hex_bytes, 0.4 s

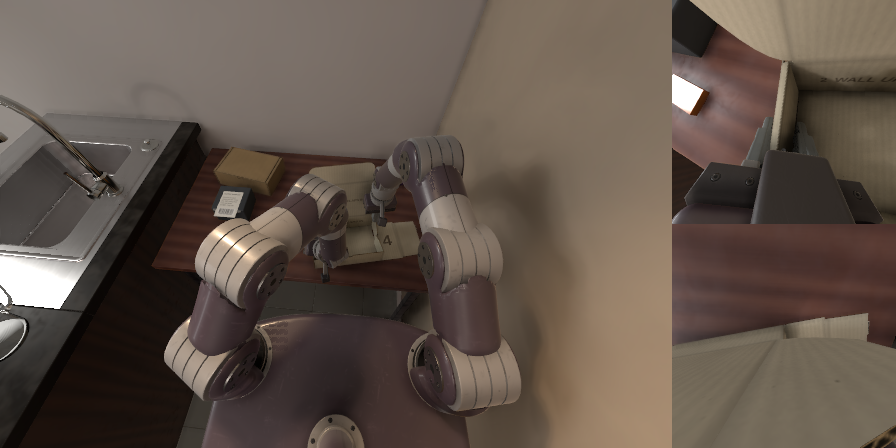R 137 758 523, -1 99 11, 99 0 13, 0. L -82 809 442, -35 77 53, 93 35 9, 31. Base. Head 3 57. Camera 1622, 0 84 55, 100 0 0

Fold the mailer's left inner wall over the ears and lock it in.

803804803800800800FFF8018047FF800800800870800800800800800
